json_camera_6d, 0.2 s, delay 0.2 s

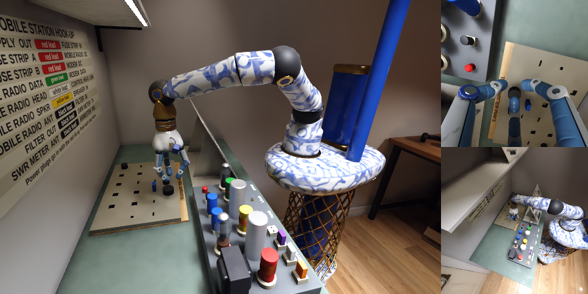R -156 87 696, 2 94 34, -100 0 6, 26, tips 0 -21 147, 18 10 146, -19 11 146. Base. Camera 497, 3 -92 -40
{"arm": {"position": [-0.156, 0.087, 0.696], "rotation": [-0.052, 0.340, -0.939, -0.998, 0.002, 0.056], "gripper": 0.026, "thumb": [0.000, -0.021, 0.147], "index": [0.018, 0.010, 0.146], "middle": [-0.019, 0.011, 0.146]}, "base": [0.000, 0.000, 0.000]}

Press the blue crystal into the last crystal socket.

{"arm": {"position": [-0.226, 0.092, 0.763], "rotation": [-0.224, 0.311, -0.924, -0.974, -0.039, 0.223], "gripper": 0.026, "thumb": [0.000, -0.021, 0.146], "index": [0.018, 0.010, 0.147], "middle": [-0.019, 0.011, 0.146]}, "base": [0.000, 0.000, 0.000]}
